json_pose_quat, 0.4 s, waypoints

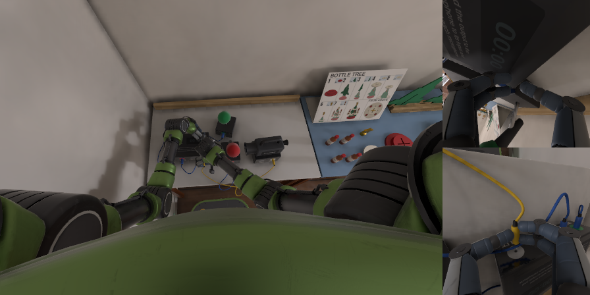R 371 68 37, -2 43 -90, -4 90 43, 5, tips 0 -12 127, 12 11 130, -12 10 131. L 540 61 75, -3 -54 -84, 93 29 -22, 12, tips 0 14 128, 12 -15 131, -12 -15 131. Base. Camera 86 -4 984, 37 -3 -93, -9 -100 0
{"right": {"position": [0.371, 0.068, 0.037], "rotation": [0.006, 0.022, -0.975, -0.223], "gripper": 0.005, "thumb": [0.000, -0.012, 0.127], "index": [0.012, 0.011, 0.130], "middle": [-0.012, 0.010, 0.131]}, "left": {"position": [0.540, 0.061, 0.075], "rotation": [0.145, 0.547, 0.789, -0.239], "gripper": 0.012, "thumb": [0.000, 0.014, 0.128], "index": [0.012, -0.015, 0.131], "middle": [-0.012, -0.015, 0.131]}, "base": [0.000, 0.000, 0.000]}

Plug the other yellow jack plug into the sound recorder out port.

{"right": {"position": [0.381, 0.068, 0.037], "rotation": [0.005, 0.023, -0.975, -0.222], "gripper": 0.000, "thumb": [0.000, -0.002, 0.122], "index": [0.012, 0.002, 0.125], "middle": [-0.012, 0.000, 0.125]}, "left": {"position": [0.537, 0.059, 0.063], "rotation": [0.140, 0.547, 0.789, -0.242], "gripper": 0.022, "thumb": [0.000, 0.024, 0.134], "index": [0.012, -0.016, 0.131]}}
